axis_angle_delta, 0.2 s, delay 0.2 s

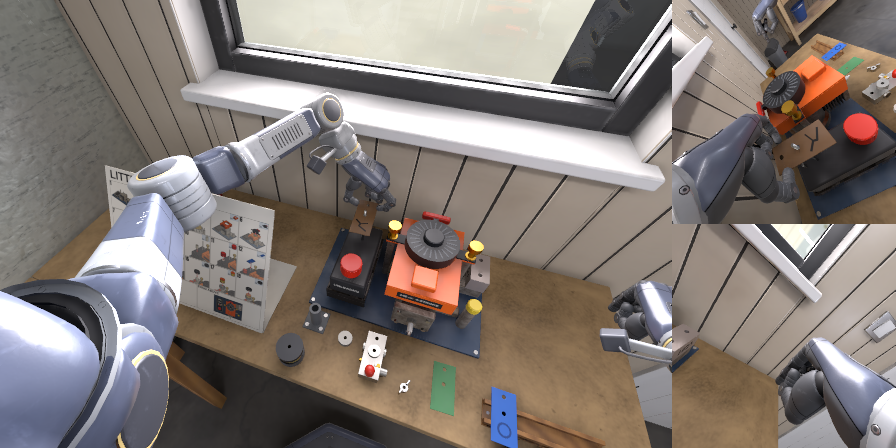R 483 -365 188, 41 -6 -91, 91 -10 41, 0, tips 21 44 80, 17 48 125, 6 44 74, -10 40 66, -22 38 60. L 593 112 172, 0 0 -100, 1 100 0, 25, tips 17 -19 107, 16 -75 108, 6 -45 62, -10 -42 56, -22 -42 51. Base. Camera 107 24 690, 61 21 -76, 32 -95 0

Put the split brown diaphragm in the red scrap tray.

right position: 0.0 0.0 0.0; thumb: 0.0 0.0 0.0; index: -0.1 0.1 0.0; middle: 0.0 0.0 0.1; ring: 0.0 0.0 0.0; little: 0.0 0.0 0.0
left position: -0.2 0.5 3.7; rotation: 0.02 0.01 1.00 0.5; gripper: 1.0; thumb: 0.1 -1.1 -0.3; index: 0.2 1.1 -0.4; middle: 0.0 0.0 0.0; ring: 0.0 0.0 0.0; little: 0.1 0.1 0.1
base: 0.0 0.0 0.0
